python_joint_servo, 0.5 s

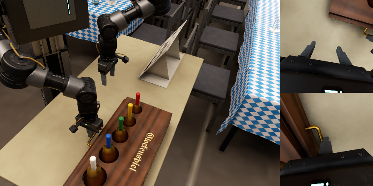R joints 79 0 -113 66 -65 -1 37, 540 -50 48, -1 0 -100, -86 -51 1, 0. L joints 99 17 -115 130 -67 -6 50, 377 140 189, 0 0 -100, 51 -86 0, 70. Torso joints 813. Base. Camera 1122 -277 922, -55 47 -69, 58 81 8
right.servo_j([1.373, 0.002, -1.966, 1.148, -1.139, -0.016, 0.641])
right.gripper.move(0.000)
left.servo_j([1.737, 0.303, -2.002, 2.262, -1.176, -0.110, 0.866])
left.gripper.move(0.070)
torso.move(0.813)
base.move(0.000, 0.000, 0.000)

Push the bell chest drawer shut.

right.servo_j([1.488, 0.180, -1.900, 1.638, -1.231, -0.104, 0.913])
right.gripper.move(0.050)
left.servo_j([1.733, 0.306, -2.004, 2.258, -1.175, -0.112, 0.859])
torso.move(0.814)
base.move(0.000, 0.000, 0.001)
